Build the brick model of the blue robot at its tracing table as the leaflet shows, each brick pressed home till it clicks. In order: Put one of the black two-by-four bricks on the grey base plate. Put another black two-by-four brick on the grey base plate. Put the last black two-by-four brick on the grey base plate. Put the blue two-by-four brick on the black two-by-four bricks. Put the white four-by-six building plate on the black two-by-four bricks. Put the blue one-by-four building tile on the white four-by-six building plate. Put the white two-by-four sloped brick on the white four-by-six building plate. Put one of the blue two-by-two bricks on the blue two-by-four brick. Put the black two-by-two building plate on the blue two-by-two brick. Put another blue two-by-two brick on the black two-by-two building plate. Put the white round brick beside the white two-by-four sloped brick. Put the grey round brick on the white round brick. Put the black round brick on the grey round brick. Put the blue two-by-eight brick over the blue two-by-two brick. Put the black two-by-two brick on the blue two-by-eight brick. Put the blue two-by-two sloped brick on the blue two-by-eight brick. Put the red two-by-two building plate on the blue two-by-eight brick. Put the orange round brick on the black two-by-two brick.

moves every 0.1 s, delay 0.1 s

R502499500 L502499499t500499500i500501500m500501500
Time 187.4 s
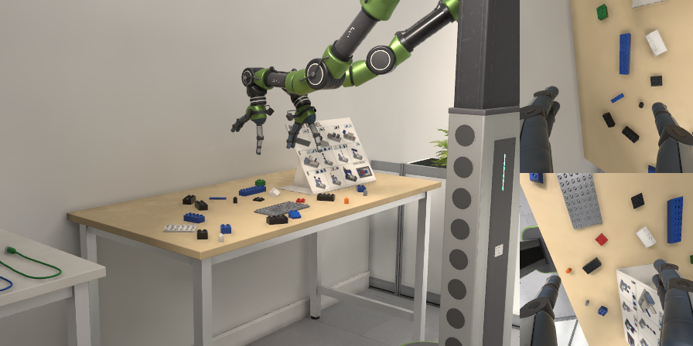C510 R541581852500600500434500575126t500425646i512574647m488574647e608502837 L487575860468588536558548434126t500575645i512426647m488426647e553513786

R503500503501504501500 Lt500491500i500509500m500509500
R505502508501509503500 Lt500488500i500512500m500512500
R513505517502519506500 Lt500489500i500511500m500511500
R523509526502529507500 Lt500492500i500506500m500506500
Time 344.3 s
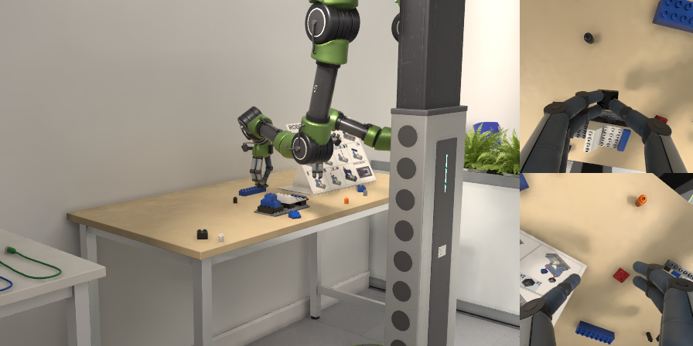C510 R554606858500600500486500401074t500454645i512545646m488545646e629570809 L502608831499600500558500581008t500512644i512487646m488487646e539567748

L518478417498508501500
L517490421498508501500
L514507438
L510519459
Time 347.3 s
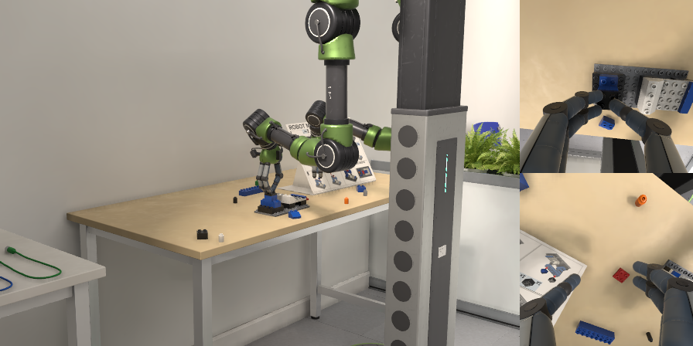C510 R554606858500600500486500401073t500454645i512545646m488545646e629570809 L508610799498600497568504573009t500513644i512487646m488487645e554570726

R536500504500530500500t500503500m500497500 L501498499t500506500i500494500m500494500
R544500505501539501500t500507500i500495500m500495500 L501497499t500514501i500487501m500487501
R544500510503544504500t500499500i500499500m500499500 L501493499t500516502i500485501m500485502
R538500516506546508500 L500486499i500490501m500489501
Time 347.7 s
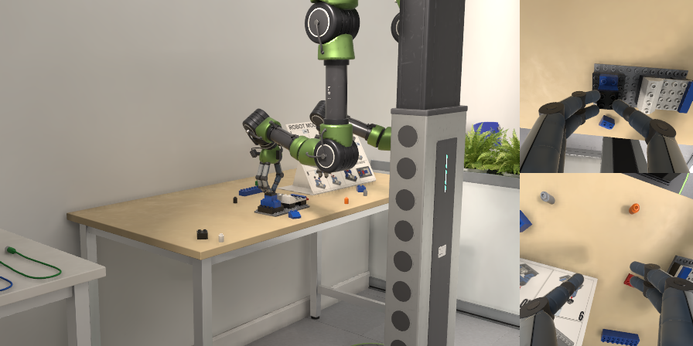C510 R565606860498600501452500412062t500461645i512540646m488540646e633570807 L508609799499600497568503573029t500523645i512477646m488478646e554570726

R529500522508546513500m500501500 L497476496501498500500t500505500
R521500526510545518500 L490468491501494500500t500501500m500499500
R515500527509544521500 L476471478501485500500
R512501526508543523500 L461481465501475500500
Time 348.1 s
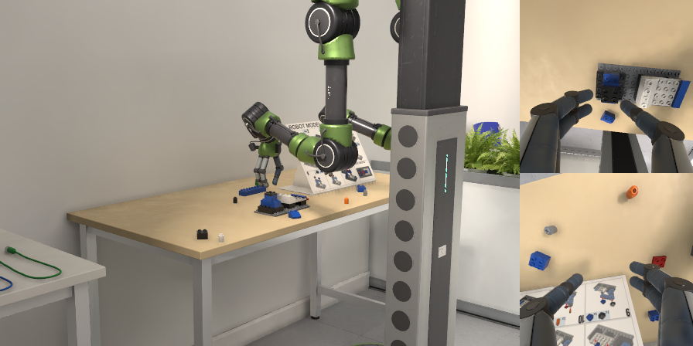C510 R572606866487599511420497440065t500458645i512540646m488540646e636569804 L506602797499600497565503576038t500528645i512473647m488473646e554570726

R508500523506543524500 L449496454501468500500
R505501520504543525500 L443508449501465500500
R502501517501543525500 L442515447501465500500
R500501515499543526500 L444518449501466500500
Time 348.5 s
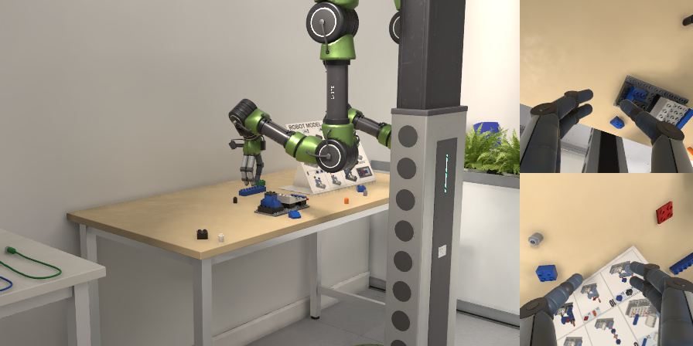C510 R574606874471592527405476480065t500458645i512540646m488540646e638569801 L491601785500600499539501592038t500528645i512473647m488473646e555570727

R499501513497543525500 L453516457501471501500
R499501510495543525500 L464512466500477501500
R499501508493543524500 L478507479500486501500
R500500505491543524500
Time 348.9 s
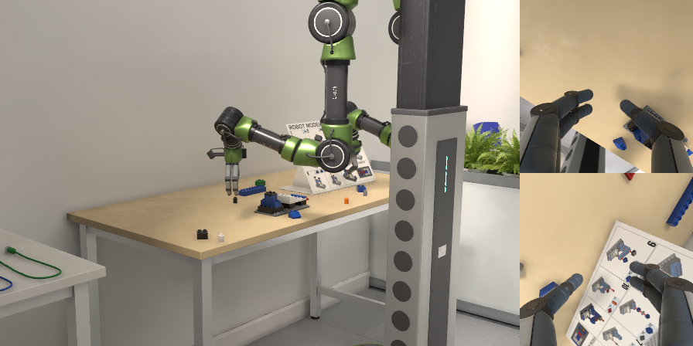C510 R573607878463584540415452523065t500458645i512540646m488540646e637568799 L477605772501600500509500600038t500528645i512473647m488473646e554570729

R500500503488543523500 L496501495500497501500
R501501502486543522500
R502501500484543520500
R504501498483543518500
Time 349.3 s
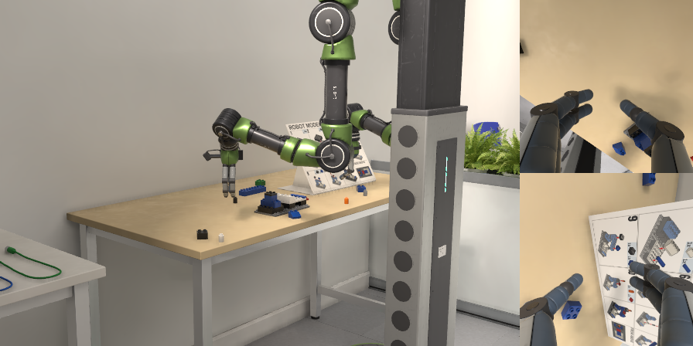C510 R573607879464580548454440565065t500458645i512540646m488540646e636568797 L475606771500600500505500600038t500528645i512473647m488473646e554570729

R505501496481543516500
R507502495479543515500
R509502494478543513500
R511502494476543511500
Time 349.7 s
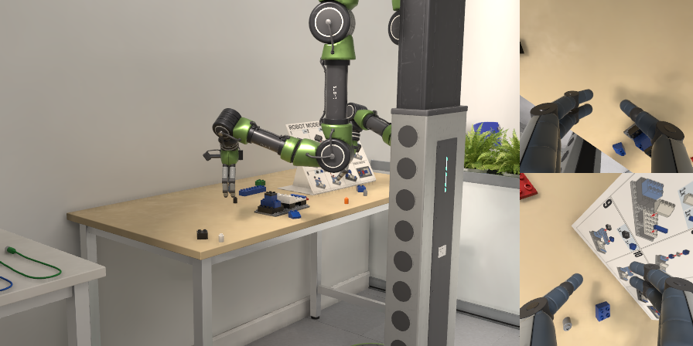C510 R574607879471583547494449586065t500458645i512540646m488540646e635568796 L475606770500600500505500600038t500528645i512473647m488473646e554570729

R514502494475543509500
R516502494475543507500
R520502495475543505500
R522502496475543503500
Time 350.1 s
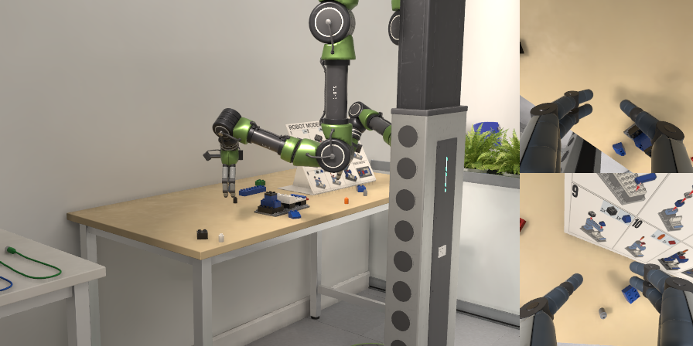C510 R579608877481592535539474589065t500458645i512540646m488540646e633568796 L475606771500600500505500600038t500528645i512473647m488473646e554570729

R526502499475543500500
R530503501475543498500
R533504506476544496500
R535505512479544495500
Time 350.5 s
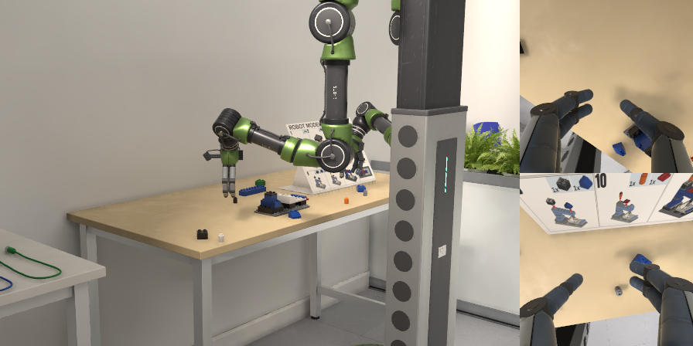C510 R587609876492598516575495566065t500458645i512540646m488540646e630569798 L475606770500600500505500600038t500528645i512473647m488473646e554570729

R533506525484545496500
R529508536491544498500
R524511539496536499500
R520514534499526499500
